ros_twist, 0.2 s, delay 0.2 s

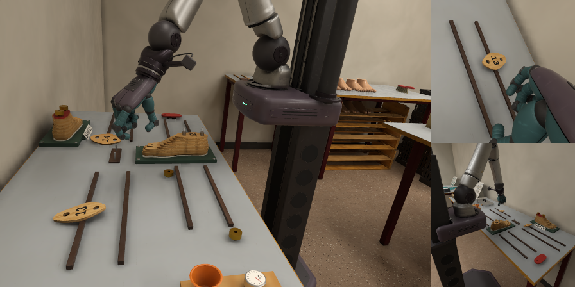R 460 230 131, -9 -7 -99, 77 63 -12, 29, tips 16 16 107, 16 77 108, 6 44 74, -10 40 66, -21 39 60. Base. Camera 458 899 378, -25 -90 -35, -97 23 10

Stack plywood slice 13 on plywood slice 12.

twist: {linear: {x: 0.151, y: 0.169, z: -0.114}, angular: {x: -0.03, y: 0.11, z: -0.96}}
gripper: {position: 0.029}
thumb: {thumb_x: 0.000, thumb_y: 0.000, thumb_z: 0.000}
index: {index_x: 0.000, index_y: 0.000, index_z: 0.000}
middle: {middle_x: 0.000, middle_y: 0.000, middle_z: 0.000}
ring: {ring_x: 0.000, ring_y: 0.000, ring_z: 0.000}
little: {little_x: 0.000, little_y: 0.000, little_z: 0.000}
cmd_vel: {linear: {x: 0.000, y: 0.000}, angular: {z: 0.00}}
